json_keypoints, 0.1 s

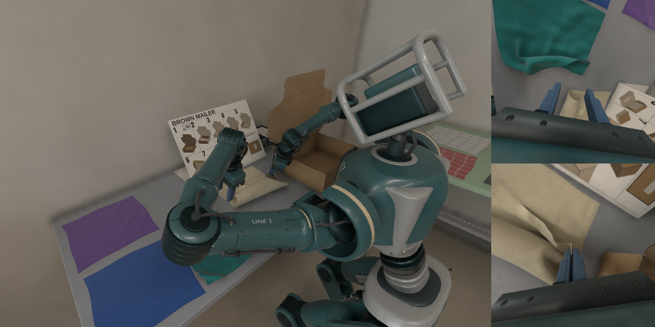R 460 -28 55, 46 -1 -89, 57 -77 31, 3. L 389 270 139, 25 0 -97, 97 0 25, 45. Base. Camera -134 629 624, 65 -56 -52, -66 -75 -2
{"right": {"points": [404.8, -26.7, 161.7, 454.1, -19.4, 52.0, 466.9, -36.6, 58.9]}, "left": {"points": [358.7, 270.3, 255.4, 420.4, 270.1, 147.5, 357.6, 270.3, 131.1]}, "base": [0.0, 0.0, 0.000]}

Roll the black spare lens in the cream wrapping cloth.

{"right": {"points": [404.8, -26.8, 161.7, 451.0, -15.2, 50.3, 470.0, -40.9, 60.5]}, "left": {"points": [358.8, 270.2, 255.4, 420.5, 270.0, 147.5, 357.8, 270.2, 131.1]}, "base": [0.0, -0.2, 0.000]}
